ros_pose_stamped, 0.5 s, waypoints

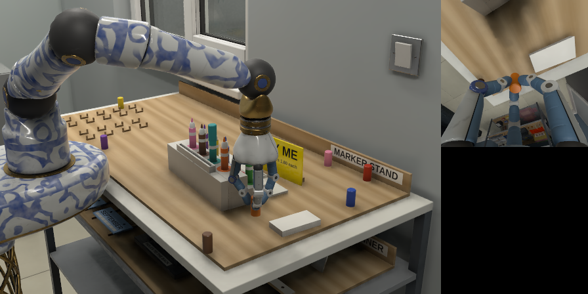R 360 -422 94, 0 0 -100, 50 -87 0, 13, tips 0 -13 146, 14 8 146, -13 7 146. Base. Camera -270 -1221 612, 53 77 -37, 82 -57 -2
pose: {position: {x: 0.3596, y: -0.4217, z: 0.0936}, orientation: {x: 0.966, y: 0.258, z: -0.001, w: 0.002}}
gripper: {position: 0.0132}
thumb: {thumb_x: 0.0000, thumb_y: -0.0132, thumb_z: 0.1458}
index: {index_x: 0.0138, index_y: 0.0075, index_z: 0.1460}
middle: {middle_x: -0.0133, middle_y: 0.0069, middle_z: 0.1459}
base: {forward: 0.0000, left: 0.0000, turn_left: 0.000}

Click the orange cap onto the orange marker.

pose: {position: {x: 0.3967, y: -0.2953, z: 0.1919}, orientation: {x: 0.966, y: 0.259, z: -0.002, w: 0.000}}
gripper: {position: 0.0000}
thumb: {thumb_x: 0.0000, thumb_y: 0.0039, thumb_z: 0.1367}
index: {index_x: -0.0095, index_y: -0.0058, index_z: 0.1300}
middle: {middle_x: 0.0097, middle_y: -0.0051, middle_z: 0.1309}
base: {forward: -0.0001, left: -0.0001, turn_left: 0.000}
